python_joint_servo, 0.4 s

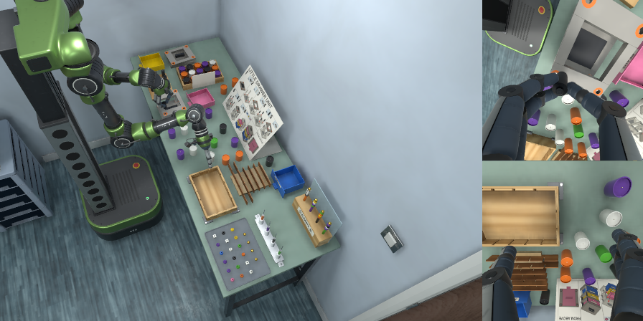R joints 14 2 111 -37 -97 -119, 458 -385 179, 0 0 -100, -9 100 0, 126, tips 0 -75 146, 12 74 147, -12 74 147. L joints -48 -3 116 -37 -94 -122, 384 -14 176, 1 1 -100, 94 34 1, 9, tips 0 13 144, 12 -14 146, -12 -12 146. Torso joints 732. Base. Camera 140 -1304 1669, 27 46 -84, 91 -40 7
right.servo_j([0.248, 0.042, 1.941, -0.654, -1.686, -2.083])
right.gripper.move(0.126)
right.move_thumb(0.000, -0.075, 0.146)
right.move_index(0.012, 0.074, 0.147)
right.move_middle(-0.012, 0.074, 0.147)
left.servo_j([-0.836, -0.046, 2.026, -0.647, -1.649, -2.124])
left.gripper.move(0.009)
left.move_thumb(0.000, 0.013, 0.144)
left.move_index(0.012, -0.014, 0.146)
left.move_middle(-0.012, -0.012, 0.146)
torso.move(0.732)
base.move(0.000, 0.000, 0.000)

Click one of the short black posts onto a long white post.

right.servo_j([0.248, 0.042, 1.941, -0.653, -1.686, -2.084])
left.servo_j([-0.872, -0.033, 1.982, -0.651, -1.646, -2.077])
left.gripper.move(0.000)
left.move_thumb(0.000, -0.006, 0.135)
left.move_index(0.012, 0.002, 0.139)
left.move_middle(-0.012, 0.002, 0.139)
